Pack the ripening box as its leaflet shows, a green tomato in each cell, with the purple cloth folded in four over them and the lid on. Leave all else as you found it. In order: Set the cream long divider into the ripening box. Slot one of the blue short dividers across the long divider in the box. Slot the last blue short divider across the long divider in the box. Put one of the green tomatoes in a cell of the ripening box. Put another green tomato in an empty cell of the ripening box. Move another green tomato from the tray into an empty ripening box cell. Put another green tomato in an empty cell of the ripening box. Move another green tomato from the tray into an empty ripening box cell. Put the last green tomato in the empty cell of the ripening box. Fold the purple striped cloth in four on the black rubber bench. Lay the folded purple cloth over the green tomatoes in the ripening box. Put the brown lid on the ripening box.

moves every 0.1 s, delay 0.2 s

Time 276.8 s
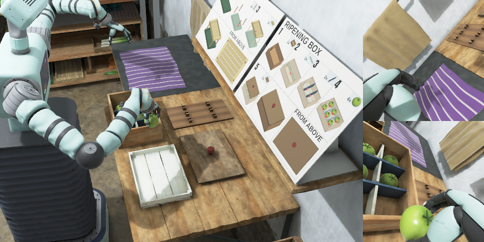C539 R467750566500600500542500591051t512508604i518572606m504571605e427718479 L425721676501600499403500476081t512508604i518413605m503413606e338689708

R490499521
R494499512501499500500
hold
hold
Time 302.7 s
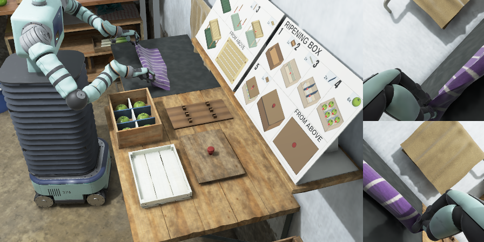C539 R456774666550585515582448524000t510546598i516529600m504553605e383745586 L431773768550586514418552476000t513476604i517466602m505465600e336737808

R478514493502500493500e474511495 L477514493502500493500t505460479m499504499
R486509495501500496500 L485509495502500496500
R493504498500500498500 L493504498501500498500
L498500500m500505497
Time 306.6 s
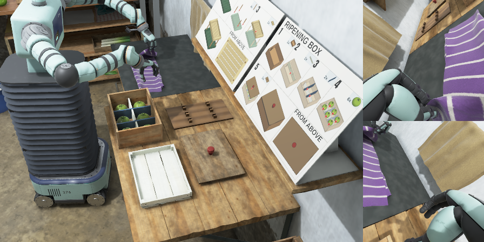C539 R466742633508600505570491571048t513508604i518569605m504569605e391696566 L461766734505600501428503569000t513476604i517465603m504465601e388712799

R511484487497489504500 L513503457502522500500
R505490493498493502500 L509503456502521498500
L507503455502520497500t506460478
L503504454502519496500
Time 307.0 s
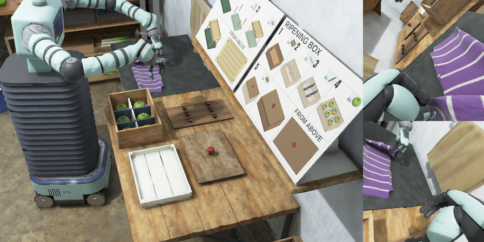C539 R472736626500600501556499583048t513508604i518569605m504569605e396694570 L468768715503600502456499590000t512476604i517465603m504465602e402716782

L498505454503519494500
L493505455504518493500
L487506457504516493500
L482506458505516492500
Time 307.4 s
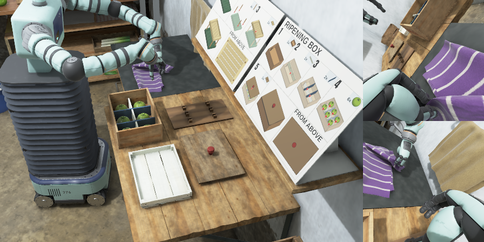C539 R472736626500600500556500583048t513508604i518569605m504569605e396694570 L469770695512599505483497599000t512476604i517465603m504464602e408718765

L480507459506515491500
L477508461505514491500
L473509463505513492500
R499498501 L470511467505511492500
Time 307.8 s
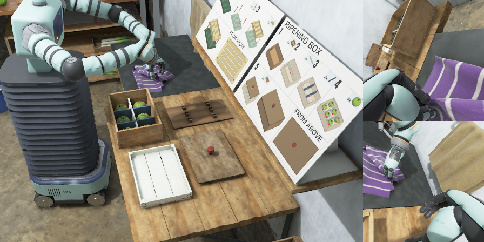C539 R472736626500600501556500583048t513508604i518569605m504569605e396694570 L461774677526596509505489599000t512476604i517465603m504464602e410721754

L469511472505509492500
L471510478504507494500
L478507485503505496500
L486504492502502497500
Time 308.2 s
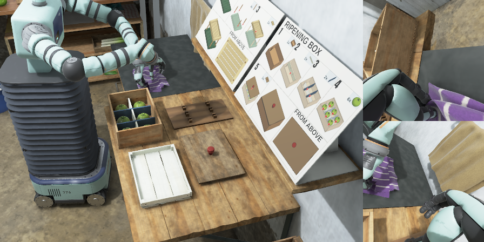C539 R472736626500600501556499583048t513508604i518569605m504569605e396694571 L449779664538592511518481596000t512475604i517465603m504464602e409723747

L494501497
L498499500
hold
hold
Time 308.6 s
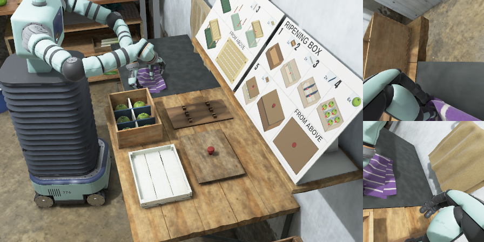C539 R472736626500600501556499583048t513508604i518569605m504569605e396694571 L445781661541591512519478596000t512475604i517465603m504464602e409724745

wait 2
L499498502
hold
R498499502
L499499501
R499498501
L500498502
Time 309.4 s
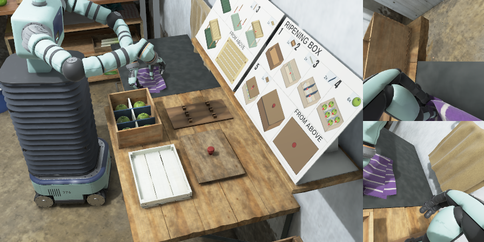C539 R472736626500600501556499583048t513508604i518569605m504569605e396694571 L445781662541591512519478596000t512475604i517465603m504464602e409724745

L507494507498499502500
L517490514497497504500
L525486522496495506500
L529484528495492507500
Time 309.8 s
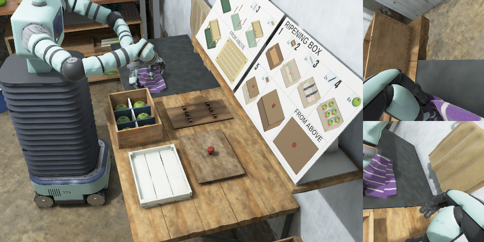C539 R472736626500600501556499583048t513508604i518569605m504569605e396694571 L449779664537592511518481597000t512475604i517465603m504464602e409723747

L528485533494490508500
L525487536494488508500
L522488539494487508500
L519490541495486508500
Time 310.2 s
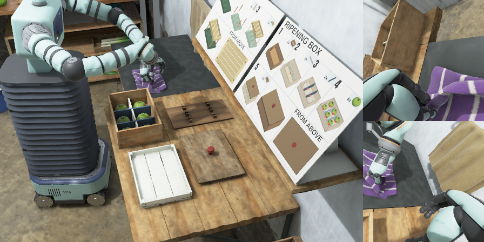C539 R472736626500600501556499583048t513508604i518569605m504569605e396694571 L460774676526596508507490599000t512475604i517465603m504464602e410720755

L516491542495485507500
L513491543495484507500
L508491544496483506500e493493528
L502492545497482505500e490493532
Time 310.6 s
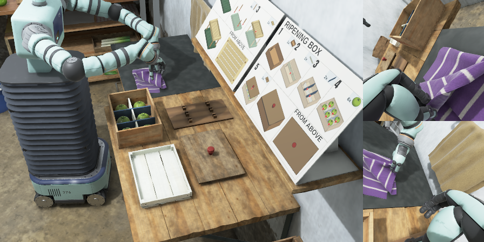C539 R472736626500600501556499583048t513508604i518569605m504569605e396694571 L468770694513599504486498599000t512475604i517465603m504464602e408719766

L496493545497482504500e486494535
L493494544497482504500
L490494544498481503500
L487494543499480501500
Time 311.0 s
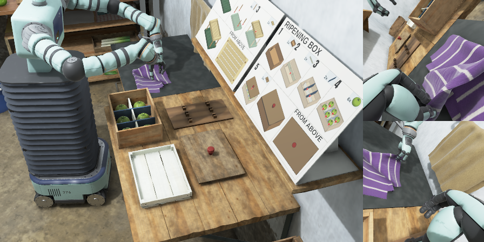C539 R472736626500600501556499583048t513508604i518569605m504569605e396694571 L469767713505600502459501591000t512475604i517465603m504464602e401716782

L482495541498478499500
L478496539498476498500
L473497536499475495500
L468498533499474493500
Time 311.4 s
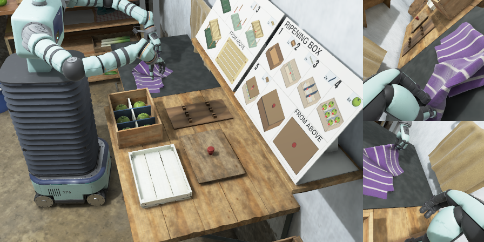C539 R472736626500600501556499583048t513508604i518569605m504569605e396694571 L463766732504600500432503573000t512475604i517465603m504464602e389712799

L466498531498473492500
L466498530498473491500
L466501528499473490500
L467504527499474489500
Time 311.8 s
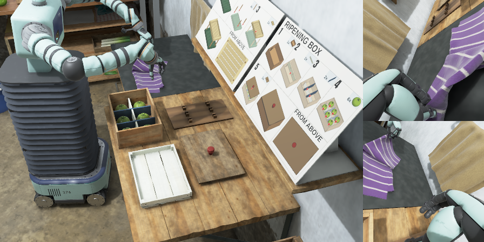C539 R472736626500600501556499583048t513508604i518569605m504569605e396694571 L449765747515599501410513541000t512475604i517465603m504464602e370712811

L470509525498476487500
L472514523497478486500
L473518522497480485500
L475520520498482485500
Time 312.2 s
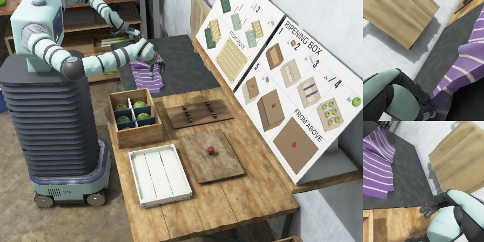C539 R472736626500600501556499583048t513508604i518569605m504569605e396694571 L436768758531595507405531505000t512475604i517465603m504463602e352720814

L475521515499485485500
L475520511499488485500
L479516505501492487500
L483511499502497490500
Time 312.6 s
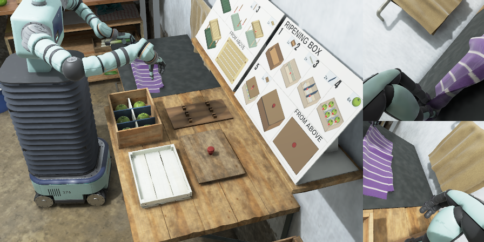C539 R472736626500600500556500583048t513508604i518569605m504569605e396694571 L426776766549586513416551481000t512475604i517465603m504463602e334733810

L490505497502499494500
hold
hold
hold
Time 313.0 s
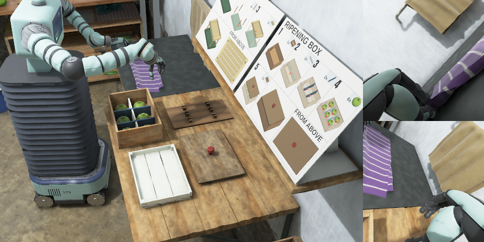C539 R472736626500600500556500583048t513508604i518569605m504569605e396694571 L420780766559579517424561478000t512475604i517465603m504463602e329737807

L499499501
hold
Lt499492498i500499500m500489502
Lt497507501i499491503m500490501
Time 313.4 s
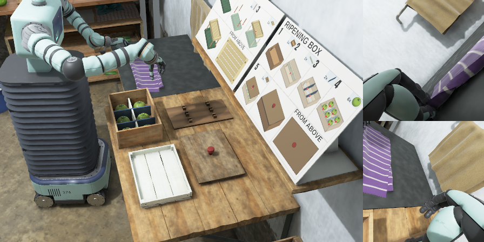C539 R472736626500600500556500583048t513508604i518569605m504569605e396694571 L420780766559579517424561478000t512475604i517465603m504463602e329737807

Li499491502m500489501
Lt498507500i499491502m500487502
Lt499509500i500491501m500488502
Lt499515500i500491501
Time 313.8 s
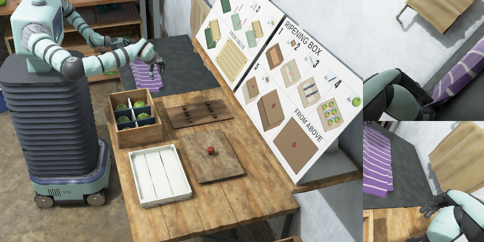C539 R472736626500600500556500583048t513508604i518569605m504569605e396694571 L420780766559579517424561478010t510476604i517456605m503451604e329737807

Lt500519500i501491500
Lt501517500i501491500m500499500
Lt503514500i501489500
Lt504513501i500487500
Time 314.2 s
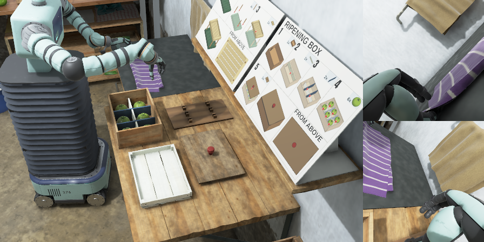C539 R472736626500600500556500583048t513508604i518569605m504569605e396694571 L421780767559579517424562478025t510481603i517446606m503442605e329737807

Lt504513502i500488500
hold
hold
R495503508500504500500t500505500i500495500m500495500 L494496497498500504500t502509501i500500499m500490500
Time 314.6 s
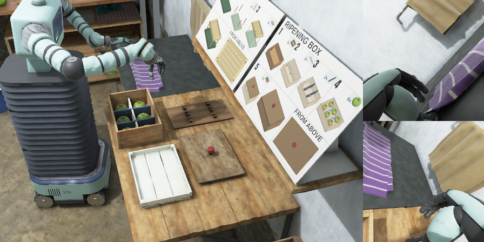C539 R472736626500600500556500583048t513508604i518569605m504569605e396694571 L420780767559579517424562478032t511482603i518432606m503442605e329737807

R490508518500509500500t500511500i500489500m500490500 L489490496496500509500t503517501i500495500m500484500
R485512527500515500500t500512500i500488500m500488500 L490484498496500513500t502516500e506483511
R481514533500518500500t500511500i500488500m500489500 L495479499495500516500t500507500i500496500e514479514
R480516536500519500500t500509500i500495500m500495500 L502476501495500517500t499500500e520479513
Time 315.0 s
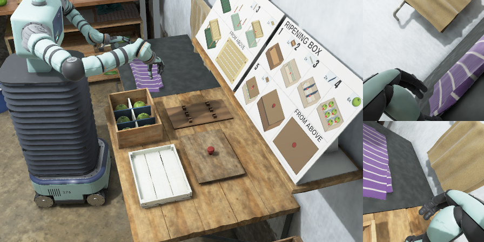C539 R468740633500600500566500575031t513517605i518560605m504561605e396694570 L417776766549586514417551476055t513496605i518428606m503429605e329733810

R480518538500520500500t500503500i500495500m500495500e511510511 L507475502495500518500t499497500e525478511
R480518537501520500500t500504500 L509474501494500518500e528476510
R481517536501520500500t500508497i500493498m500497499 L508472500494500518500e529473509
R482515533500518500500t499502500i500499500m500499500 L506471499495500517500
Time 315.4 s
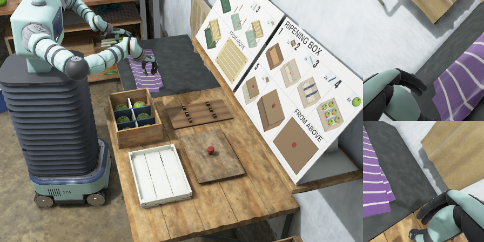C539 R460748650500600500585500552017t513524605i518553605m504554605e400697575 L419766766525597506407525473057t513496604i518427605m503426605e339723815

R484513529500516500500t500508497i500495498m500497499 L504471498496500515500
R488509521501512500500t502516494i500490496m500494498 L503477498497500511500
R492505513501508500500t500498501i500502501m500501501 L501484498497500507500
R495502506i500506502 L499492498498500504500
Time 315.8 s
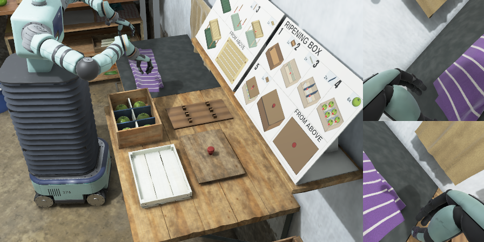C539 R453754662500600500595500531003t513533602i518547603m504550604e407702584 L421755766503600501404503472056t513495604i518427605m503426605e350712817

hold
hold
hold
hold
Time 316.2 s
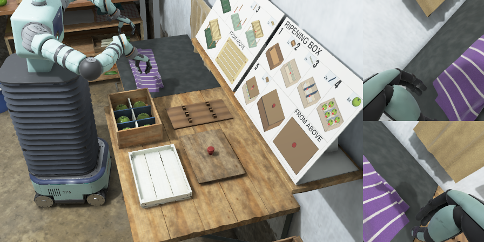C539 R452755664500600500596500528014t513527605i518553605m504553606e408703586 L421753765500600499404499472056t513495604i518427605m503426605e351710818

hold
R499499498 L499498499
L499498498
hold
L499499499
hold
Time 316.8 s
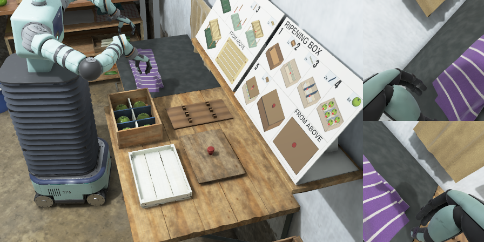C539 R452755664500600500596500528014t513527605i518553605m504553606e408703585 L421753765500600499404499472056t513495604i518427605m503426605e351710817

hold
R505509500
R510521502
R516533504499500500500
R520541504
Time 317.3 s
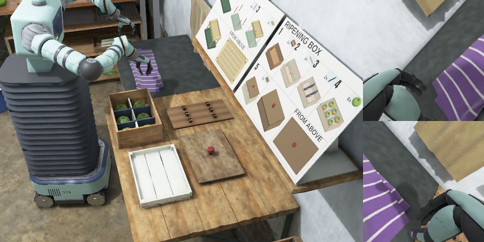C539 R455760664499600500596500528014t513527605i518553605m504553606e408707587 L421753765500600499404499472056t513495604i518427605m503426605e351711817

R517541503
R511536502
R506526501
R501516500
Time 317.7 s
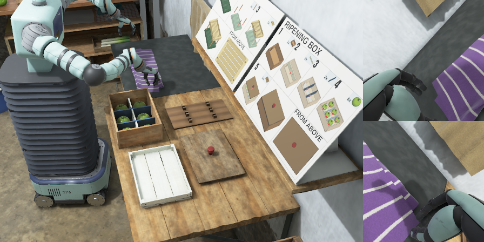C539 R463779666499600499596501528014t513527605i518553605m504553606e408717593 L421754765500600499404499472056t513495604i518427605m503426605e351710817

R499507499
hold
hold
R500500500
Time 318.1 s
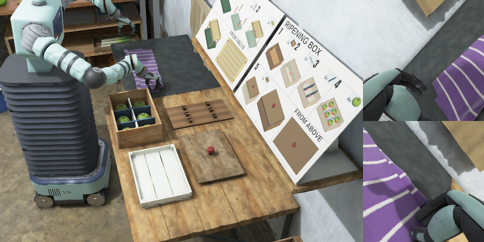C539 R463782666500600499596501528014t513527605i518553605m504553606e408720594 L421753765500600499404499472056t513495604i518427605m503426605e351710817

R502500503
R505499506
R507499508
R507500508
R506500508i501503501
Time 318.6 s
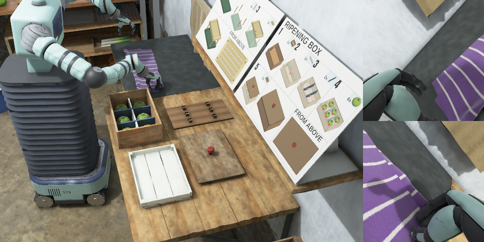C539 R465782668500600499596500528013t513526605i517551605m504552605e409720597 L421753765500600499404499472056t513495604i518427605m503426605e351711817

R506500508
R507500508m499501500
R507500508i500505502
R507500508
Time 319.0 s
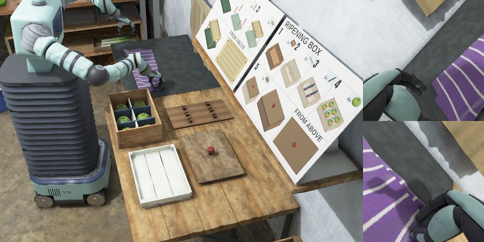C539 R468782671500600499596501528013t512525605i518550605m504552605e411720602 L421753765500600499404500472056t513495604i518427605m503426605e351711817

R506500506i500506502
R503500504m500501500
Rt501502499i501508501
hold
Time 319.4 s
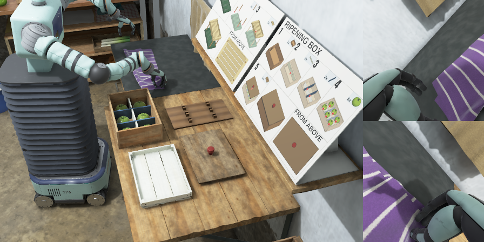C539 R470782674500600499596501528013t512525605i517549605m503552605e412721605 L421753765500600499404499472056t513495604i518427605m503426605e351711817

Ri501509502
Rt501500500
Ri501508502
Rt500499501i501509502
hold
L500503500500501500500
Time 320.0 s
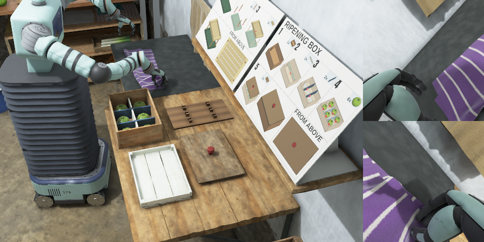C539 R471782674500600500596500528013t513527604i518552605m503553605e412721605 L421753765500600499404499472056t513495604i518427605m503426605e351711817

L499513500501503499500
Ri500509502 L499526501501504499500
L499539502500506499500
Rt499499500 L498545502500507499500
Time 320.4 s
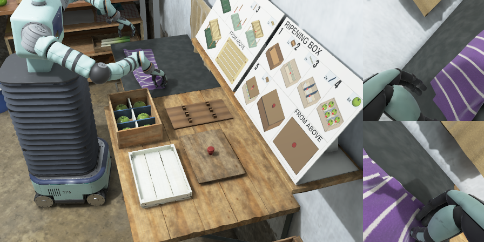C539 R471782674500600500596500528013t513527605i518552605m503553605e412721605 L421760765500600500403500476056t513495604i518427605m503426605e349715817

L498543501501506499500
Rt500498500 L499535500501503499500
L499524500
Rt500499500 L499514500
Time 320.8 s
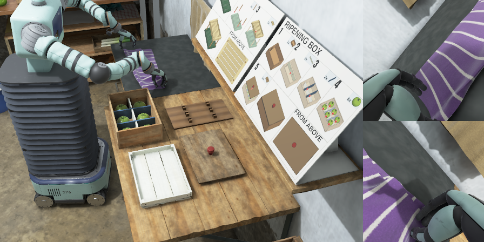C539 R470782675500600500596500528014t512526605i517552605m503553605e412721605 L420780766501600501401502484056t513495604i518427605m503426605e344725814

Ri501509502 L500505499
L500500499
hold
Ri501509501
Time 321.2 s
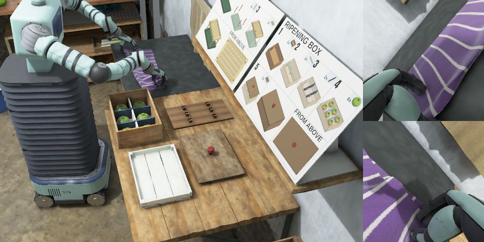C539 R470782674500600500596500528015t512526605i518553605m503553605e412721605 L420782766502600501401502484056t513495604i518427605m503427605e343727813

Rt500501500
L500500499
L499501499
hold
Ri500507501
Rt501499500
Ri500507502 Lm501500501
R500500499i500506502
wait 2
L500501499t500495500i500504500m500504501
Li500505500m500505500
Ri500506501 Li500505500
Lt500495500i500505500m500505500
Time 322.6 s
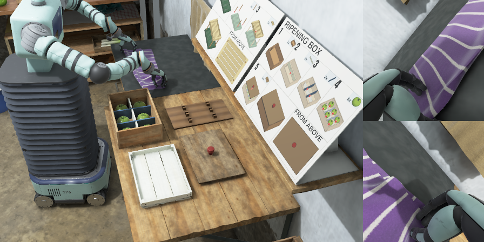C539 R470782675500600500596500528015t513526604i518553606m503553605e412721605 L421782766502600501401503484054t513494604i518428605m503427605e343728813

Ri501505501 Li500505500
Lt500495500i500505500m500505500
Lt500495500i500505500
Ri500505501 Lt500495500i500505500m500505500
Li500505500
Lt500495500i500505500m500505500
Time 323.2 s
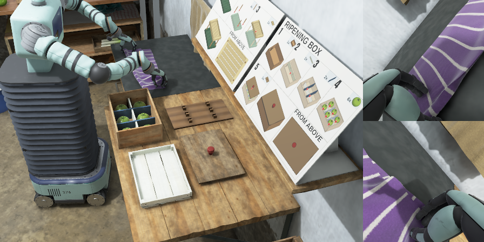C539 R470782675500600500596500528015t513526604i518553606m503553605e412721605 L421782766502600501401502484042t512489604i517436606m503432605e343728813

Li500506500
Rt499500500 Lt500495500m500505500
Li500506499m500505500
Ri500504501 L498501500t500495500i500502499
Lm500505501
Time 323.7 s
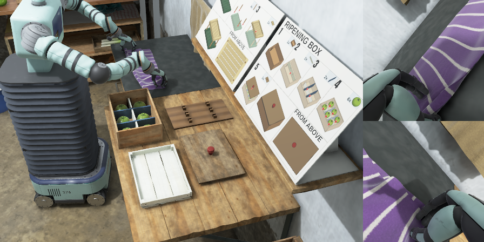C539 R470782675500600500596500528015t513526604i518553606m503553605e412721605 L421782766503600501401503484036t512485605i517437606m503435605e343728813

Lt500495500m500505500
Lt500495500m501500500
Lt500495500i500499501
Lt500495500m500499500
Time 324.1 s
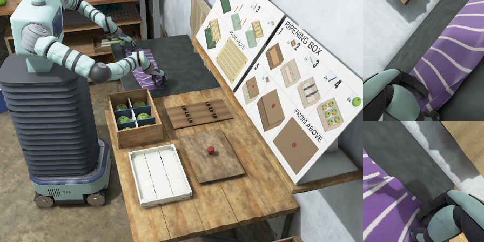C539 R471782675500600500596500528015t512526604i518553606m503553605e412721605 L421782766502600501401503484031t513481605i517439605m503437605e343727813

Lt500495500
Lt500494500
Lt500494499
Ri500503500 Lt500493499
Lt500492499
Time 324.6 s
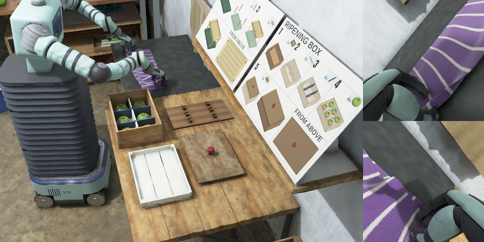C539 R470782675500600500596500528015t512526604i518553606m503553605e412721605 L420782766502600501401502484030t513479605i517438606m503436605e343727813

hold
Lt500496500
Rt501500500 Lt500496500i500499500
Lt500496500
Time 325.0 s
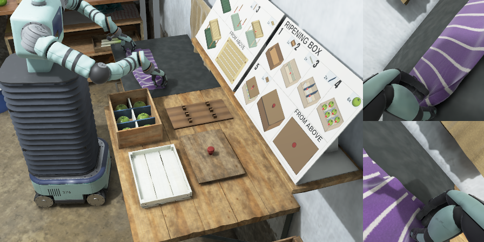C539 R470782675500600500596500528015t512526604i518553605m503553605e412721605 L420782766502600501401502484022t513472605i517438606m503436605e342727813

Ri500502501 Lt500495500
Lt500494500
Lt500494499
Lt500492499
L500501500500500500500t500491499
hold
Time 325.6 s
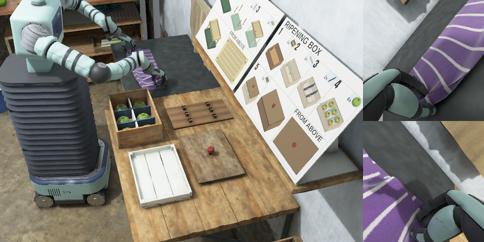C539 R470782675500600500596500528015t513526604i518553605m503553605e412721605 L420782766502600501401502484021t513470606i517437606m503436605e343727813

Ri500501501 Lt500490498i500502499
Rt500501500 Lt501481493i500510498m500505499
Lt503466484i500521494m500512497
Lt506460474i499528490m500516496
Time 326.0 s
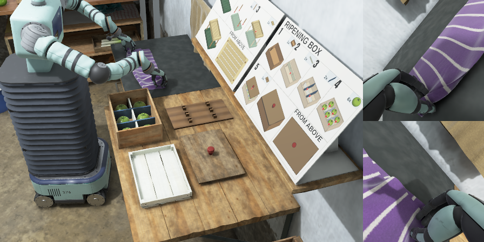C539 R471782675500600500596500528014t513526604i518553606m503553605e412721605 L420782766502600501401502484012t513462605i517440605m503437605e343727813

Rt500499500 L499500499t505467477
Rt500499500 Lt504467477i497525490
Ri500503500 L498501498
Lt501465476
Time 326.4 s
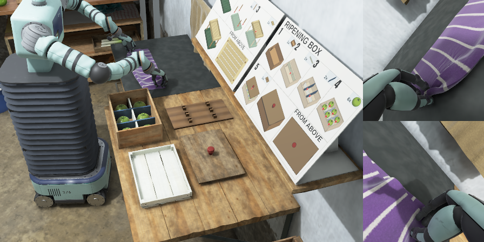C539 R471782675500600500596500528014t513526604i518552606m503553605e412721605 L421782766502600501401502484001t518457603i524444605m504443604e343727813

hold
Lt503466476i494526489m501511496
L499501500t503465476
hold
Li494526489
hold
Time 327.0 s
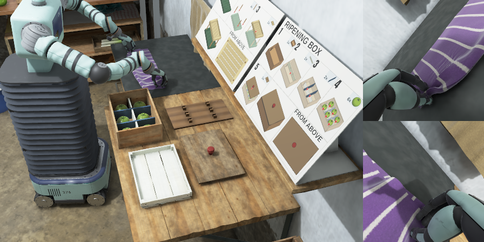C539 R471782675500600500596500528014t513526604i518553605m503553605e412721605 L421782766503600501401503484000t517456603i522443605m503443604e342727813

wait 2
L499493500
L499487500
L500482499
L499480499
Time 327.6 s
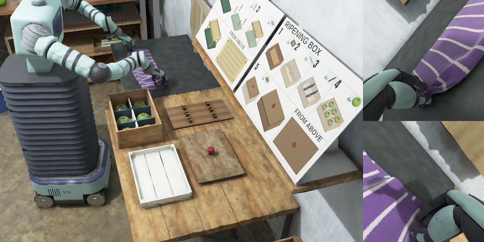C539 R471782675500600500596500528014t513526604i518553605m503553605e412721605 L420781766502600500401502484000t516455603i521442605m503443604e343726813

Ri501502501 L499482499
L499487499
L500493499
hold
